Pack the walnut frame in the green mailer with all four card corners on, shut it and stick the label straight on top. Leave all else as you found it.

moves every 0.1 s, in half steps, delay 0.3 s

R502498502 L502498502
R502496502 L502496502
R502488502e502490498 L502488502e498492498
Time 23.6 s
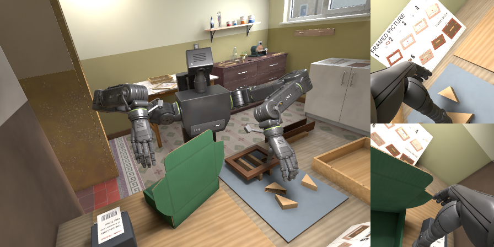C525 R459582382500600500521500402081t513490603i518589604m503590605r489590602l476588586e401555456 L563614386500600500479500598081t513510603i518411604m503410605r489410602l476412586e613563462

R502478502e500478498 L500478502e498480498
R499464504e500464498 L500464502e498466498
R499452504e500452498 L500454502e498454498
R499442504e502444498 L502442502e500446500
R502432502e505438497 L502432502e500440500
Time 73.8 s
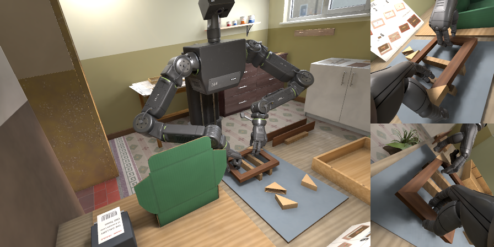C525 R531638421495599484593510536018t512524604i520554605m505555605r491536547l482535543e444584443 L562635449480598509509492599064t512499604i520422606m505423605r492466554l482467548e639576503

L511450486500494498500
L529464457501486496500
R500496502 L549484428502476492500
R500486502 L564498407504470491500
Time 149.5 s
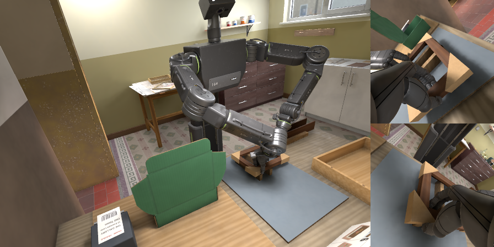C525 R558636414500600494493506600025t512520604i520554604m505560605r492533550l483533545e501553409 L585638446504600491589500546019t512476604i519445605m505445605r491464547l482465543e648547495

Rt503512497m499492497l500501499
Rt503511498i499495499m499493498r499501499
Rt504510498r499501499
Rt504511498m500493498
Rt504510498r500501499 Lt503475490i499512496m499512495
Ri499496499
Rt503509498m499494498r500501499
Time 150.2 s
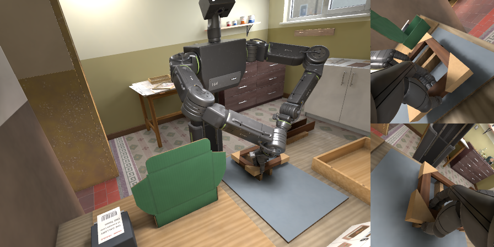C525 R558636414500600494494506600025t512520604i520554605m506560605r491535547l482535543e500553409 L585638446504600491589500546019t512476604i519445605m505445605r491464547l482465543e648547495

Rt502505499i500498499m500497499
Rt499500500i501500500m500499500r500499500
Rt500499500i500501500m500501500
Rt500498500i500501500m500501500
Rt501498500i500502500m500502500
Rt501497500i500503500m500503500
Rt501492500i500512500m500508500r500500503l500500502
Rt500488500i500516500m500512500r500499503l500499503
Rm500509500r500499506l501498503
Ri500507500m500504500l500499504
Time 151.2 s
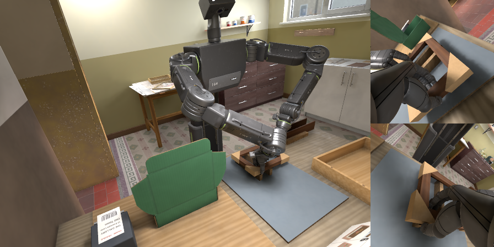C525 R558635414500600494495506600031t512517604i520557605m506563605r492534547l482535543e500553409 L585638446504600492589500545019t513476604i520445605m505445605r491464547l482465543e648547495

hold
Rr500500502l500500503
Ri500501500
Rr500500501
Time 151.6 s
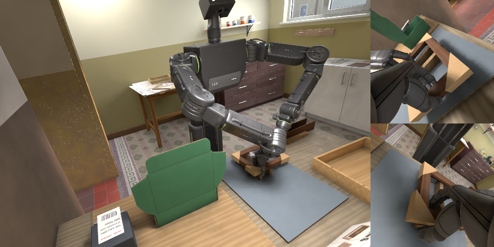C525 R558635414500600494495506600055t512506604i520573605m506574605r492533553l482533547e500553409 L585638446504600492589500545019t513476604i520445605m505445605r491464547l482465543e648547495

R498492502r500501501
R497482504
R497472505500504500500
R493466505498514498500e478474489
R489470504497526495500
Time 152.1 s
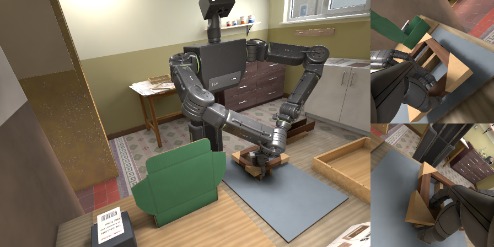C525 R558635414500600494495506600057t512505604i520574605m506574605r492533555l482533550e500553409 L585638446504600492589500545019t513476604i520445605m505445605r491464547l482465543e648547495

R485480503495536493500
R483490503495544493500
R481496502495546493500
R481496502496548491500
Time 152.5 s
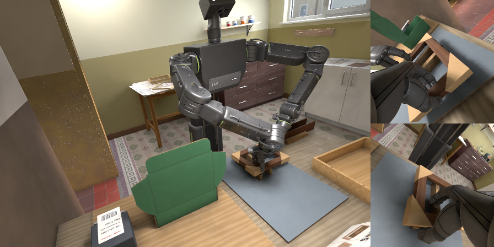C525 R557631415501600493501507600057t512505604i520574605m506574605r492534555l482533550e497550407 L585638446504600492589500545019t513476604i520445605m505445605r491464547l482465543e648547495

R481496502496548491500e441484498 Lt502475490
R481498502496548491500
R483498503495544493500
R485504503495538493500
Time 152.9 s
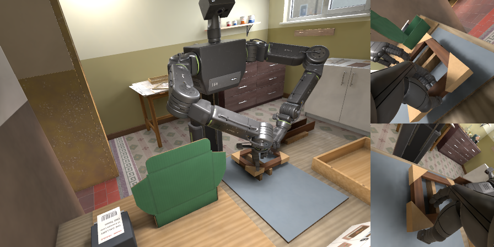C525 R555630415502599489526510596057t512505604i520574605m506574605r492534555l482533550e487548406 L585638446504600492589500545019t513476604i520445605m505445605r491464547l482465543e648547495

R489512504497528495500
R491522502498518498500
R495530503
R498528502498504500500
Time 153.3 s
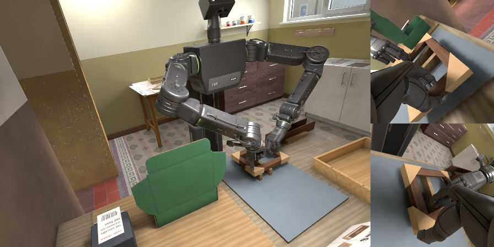C525 R552630415503599486549511586057t512505604i520574605m506574605r492534555l482533550e479545406 L585638446504600492589500545019t513476604i520445605m505445605r491464547l482465543e648547495

hold
hold
hold
hold
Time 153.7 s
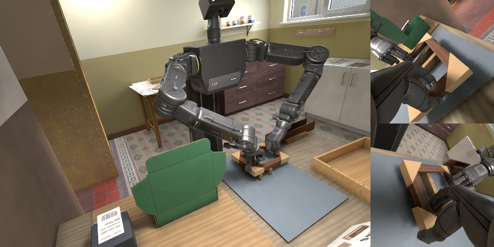C525 R551634415503599485556511582057t512505604i520574605m506574605r492534555l482533550e477547407 L585638446504600492589500545019t513476604i520445605m505445605r491464547l482465543e648547495

R500500502500498500500t500504500i500496500m500497500
Rt500510500i500491500m500492500
R501500504502496500500t500513500i500487500m500488500
R501498504500496500500t500512500i500488500m500488500
R501498504500494500500t500501500i499500500m500501500
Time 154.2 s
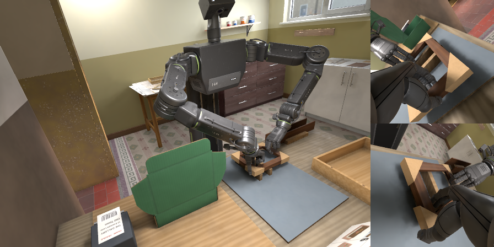C525 R551635415503599484556511582053t512507604i520572605m506572605r492534555l482533550e477548407 L585638446504600492589500545019t513476604i520445605m505445605r491464547l482465543e648547495

R501498504t501508499i499497499m500501499r500500499l500500499
R501500504500494500500t501517497i499493499m499498498r500500497l500500498
Rt501523494i499490498m499492497l501500498
R501498504t501521495i499490498l501501498 Lt501474489
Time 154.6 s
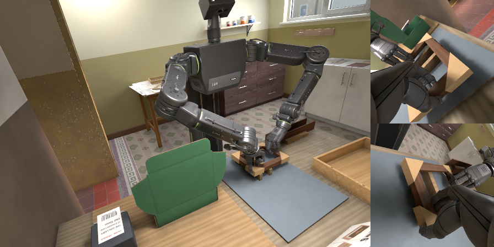C525 R552635415504599484554511583040t513512605i520566606m506564605r492534555l482533550e478548407 L585638446504600492589500545019t513476604i520445605m505445605r491464547l482465543e648547495

Rt501520494i499485497m500491498r500500498l501501498
Rt500518495i500484497r500500498
Rr500500498l500500498
Rt500520494i499484497r500500498l500500498
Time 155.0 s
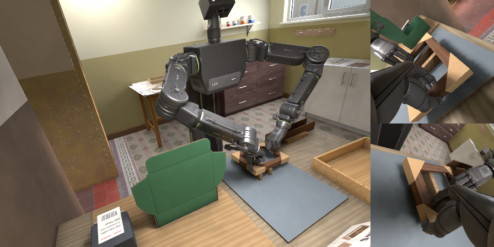C525 R552635415504599485553511584027t514521603i519563605m505559603r492534552l483534547e478549407 L585638446504600492589500545019t512476604i520445605m505445605r491464547l482465543e648547495

Rm500495499r500500498
Rr500500498l500500498
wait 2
Rt499520494i500486496r499501499l500501499
hold
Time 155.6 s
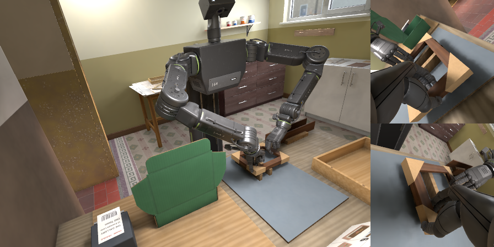C525 R552635415504599485553511584026t513520604i519561606m506556603r492534548l482534544e479548407 L585638446504600492589500546019t512476604i520445605m505445605r491464547l482465543e648547496

Rt499519494m499497499
R499498504
Ri499486497r500501499
hold
Rt499521494m500496499
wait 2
Rt499510498i500493499m500498500
Rt500500499i500499500m499500500
Rt500499500i500501500m500501500
Rt500499500i500502500m500502500
Rt500499500i500502500m500503500
Rt500498500i500503500m500503500
Rt499491500i500507500m500510501r500500502l500500502
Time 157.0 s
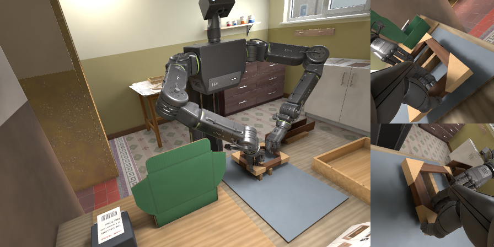C525 R552635415504599485553511584030t513517604i519563606m505556604r491536547l482535543e479548407 L585638446504600492589500546019t512476604i520445605m505445605r491464547l482465543e648547496

Rt499491500m500511501r500499503l500499503
Rm500509501r500498506l500498505
Rt500497500r500499505l500499502
Rm500502500l500500501
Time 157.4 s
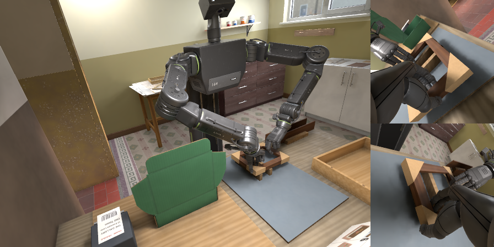C525 R552635415504599485553511584041t513512604i520568606m505563604r491535548l482535544e479548407 L585638446504600492589500546019t512476604i520445605m505445605r491464547l482465543e648547495

Rm500501500r500500503l501500501
R498492502r500500502
R498478502
R500462502r500500501l500500501e493474496
R500450502l500500501e491470496
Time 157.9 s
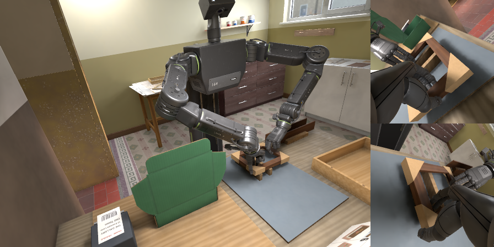C525 R552635415504599485553511584050t513508604i520571606m505570605r492534554l482533547e479548407 L585638446504600492589500546019t512476604i520445605m505445605r491464547l482465543e648547495

R500448502l500500501e491466496 L497498504498500502500
R498452502l500500501 L499498504496502507500e502498502
R498464502l500500501 L497498504494502511500
L495498503493502515500
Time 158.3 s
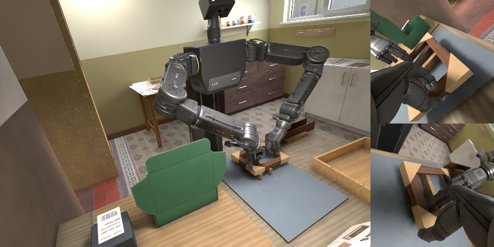C525 R552630415504599484553511584051t513508604i520571606m505570605r492534555l482533548e478545406 L585638446504600492589500546019t512476604i520445605m505445605r491464547l482465543e648547495

R500490502 L488498498491502515500
L475496491
L462496484
L454494483t504476490m500513494
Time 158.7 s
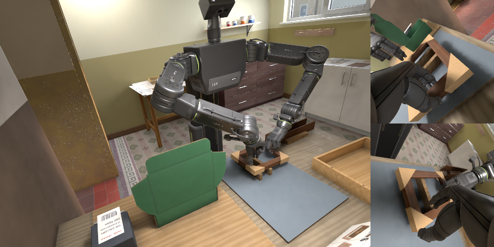C525 R552624415504599485553511584051t513508604i520571606m505570605r492534556l482533549e476541406 L585638447499599489589506545018t512476604i520445605m505445605r491464547l482465543e649547496

L458494484502500498500
L466494487504500493500
L475494491507500485500
L485494495511500478500
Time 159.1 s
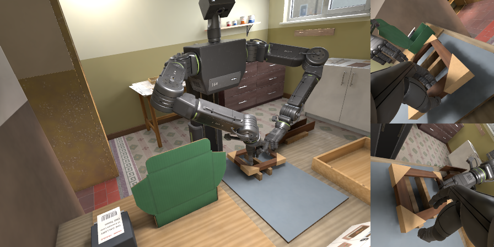C525 R552623415504599485553511584051t513508604i520571606m505570605r492534556l482533550e476541406 L580638444495599487589511544018t510475603i520445605m505444605r491464547l482465543e648549495

L490494498511500476500
L492496498511500478500t504474490i498513496m499514494
L496496499
hold
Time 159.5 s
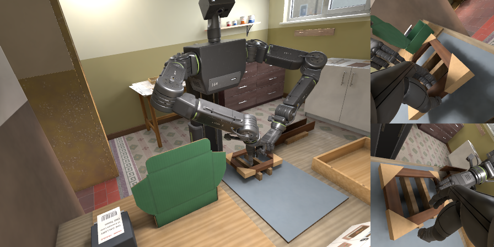C525 R552623415504599485553511584051t513508604i520571606m505570605r492534556l482533550e476541406 L576637442501600490590503544018t511476604i520445605m505444605r491464547l482465543e646553494

L500500502501500496500
Li499512496m500512495
Lt505474490
hold
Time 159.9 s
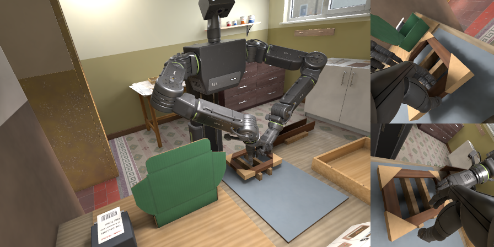C525 R552623415504599485553511584051t513508604i520571606m505570605r492534556l482533550e476541406 L576636442511599495590493544019t511476604i520446605m504445605r491464547l482465543e644553490

Lt504475490i498511496
hold
hold
hold
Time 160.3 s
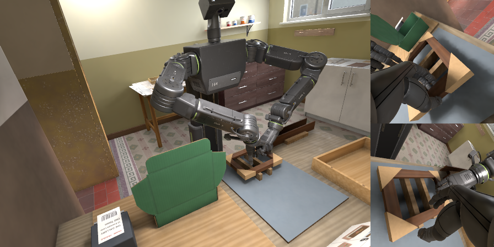C525 R552623415504599485553511584051t513508604i520571606m505570605r492534556l482533550e476541406 L576636442512599495590492544019t512477604i520446605m504445605r491464547l482465543e644553490

Lt504473489i499512496
hold
hold
R499494506500506500500t500502500i500499499m500498500 Lt503479492i499510497m500509496
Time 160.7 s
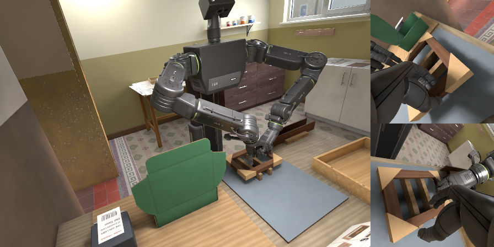C525 R552623415504599485553511584051t513508604i520571606m505570605r492534556l482533550e476541406 L576636442512599495590492544019t512477604i519445605m504445605r491464547l482465543e644553490

R500490510500514502500t500505500i500500499 L502498502t501493498i499503499m500503499
R499482516499526504500t501513499i500496499m500495499r500500498l500500499 L511488508500498502500t500501500i500499500m500499500
R500476520501536506500t500503500i500498500m500499500r500500499l500500501 L522476513497498505500t500501500i500499500m500499500
R499472524499542506500t500497500m500501500r500500501 L533464519496498507500t500502500i500498500m500498500
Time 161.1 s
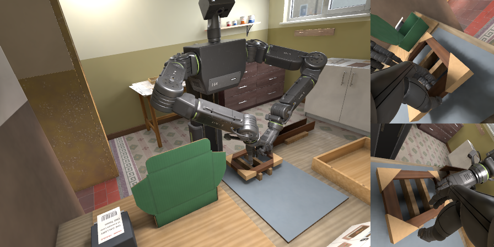C525 R552623416504599485554511584049t513508604i520570605m505569605r492534556l482533550e476541406 L576636442512599495590492544019t512477604i520445605m504445605r491464547l482465543e644553490

R501468527499546506500m500502501r500500501 L538458522496498509500t500502500i500498500m500498500
R498468528499548506500 L541454518498494512500t500506500i500494500m500495500r500501501l500500501
R499470526500550508500e500466500 L537454509500488512500t500511500i500489500m500489500l501502502
R499474526500550508500e500474500 L528456493505478515500t501515500i500484500m501485500r500500504l500502504
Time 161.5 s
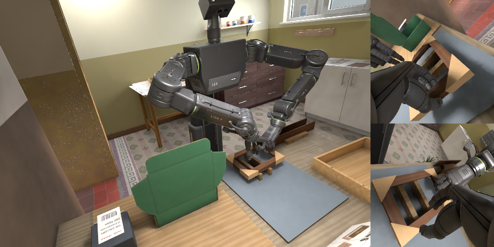C525 R552620418498599484568513572043t513512604i520568605m505568605r492534555l482533550e475537406 L579633443509599493589495545024t512479604i520443605m504442605r491464547l482465543e647551494

R499476526500550508500e502482500 L516462479513470519500t501517500i500482500m501483500r500501503l500501503
R499480526501550506500 L508466469516464522500t500518500i500482500m501482500r500501506
R499482526501552506500 L504470468518462524500t500513500i500490500l500500501
R499486524503552507500 L505474473517462526500i500495500l501500501
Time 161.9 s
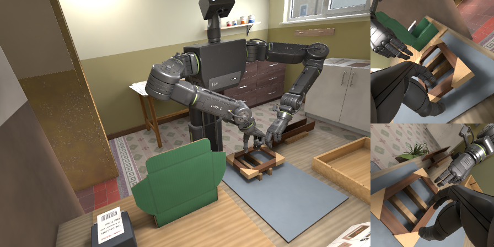C525 R552615422489598485585517550046t513510604i520568605m505569605r492534556l482533550e474531406 L585626444502600494586501551049t512491604i520429605m505430605r491465549l482467546e651545501

R499488526503552507500 L507476477516462530500r500500502l501500501
R499492526503550507500 L508480479516464532500i500499500l500500501
R499496526503550507500 L509482484516466534500l500500501
R499498524503550507500 L509486485516466534500l500500501
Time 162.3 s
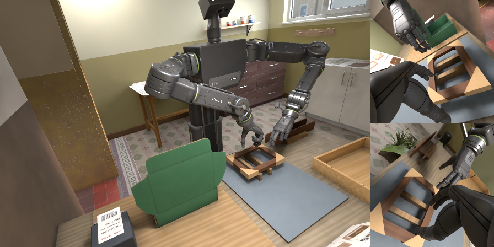C525 R551612426482598490595520525046t513510604i520568605m505569605r492534556l482533550e474530406 L586621439489599503573506568079t512507604i520415605m505415605r492466554l482467547e652543501

R499498524503550505500 L510490490515468536500l500500501
R497500524505550505500 L509492494513468535500l500500501
R497500526505550505500 L511494496513470537500l500500501
R497500524505550505500e517514497 L513496498513470537500
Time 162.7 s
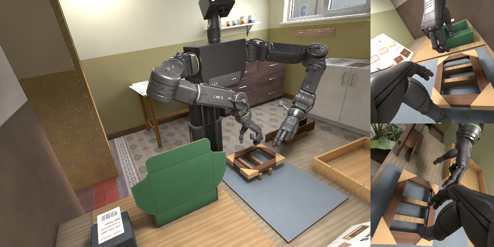C525 R551612430476597498597524498046t513510604i520568605m505569605r492534556l482533550e475533406 L587618437469595508556511582080t513507604i520415605m505415605r492466555l482467548e652545505

R497498524505550505500 L512498500513470539500l501500501
R497500524505550505500 L512502502513470539500
R497500524507550505500e523506496 L511502504513470539500
R495500525507550504500e523506498 L511504504513470537500
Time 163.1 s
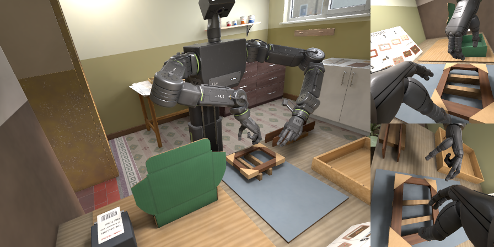C525 R551612434474596507592527472046t513510604i520568605m505569605r492534556l482533550e476537406 L588617436449586509539514591080t513507604i520415605m505415605r492466555l482467549e653551510

R495500524505548503500 L511506506513470537500
R495502524505550503500e523510498 L511506506513468537500
R495508524505550503500e533500498 L513508507513468537500
R495516525507550504500e537494497 L513508507511466537500e482550547
